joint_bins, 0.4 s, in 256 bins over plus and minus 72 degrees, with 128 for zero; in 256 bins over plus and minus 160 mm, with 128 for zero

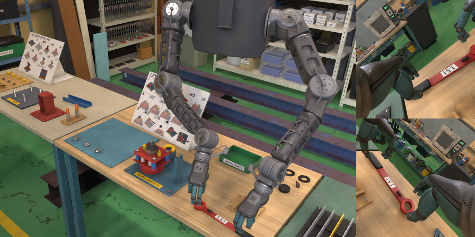R joints 30 -2 -61 60 -8 -57 64, 539 63 48, 0 0 -100, 100 2 0, 59, tips 15 10 125, 24 84 126, 7 84 125, -10 40 66. L joints 49 36 -84 58 65 -21 7, 617 255 42, -1 0 -100, -92 40 1, 39, tips 15 -20 124, 24 -74 125, 6 -74 125, -10 -40 66. Torso joints 608. Base. Camera 1581 371 947, -83 -32 -46, -37 93 2

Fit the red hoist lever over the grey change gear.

129 128 127 127 128 129 129 157 128 128 128 128 128 128 128 128 128 128 128 128 128 127 128 127 129 128 127 104 128 128 128 128 128 128 128 128 128 128 128 128 128 128 128 128
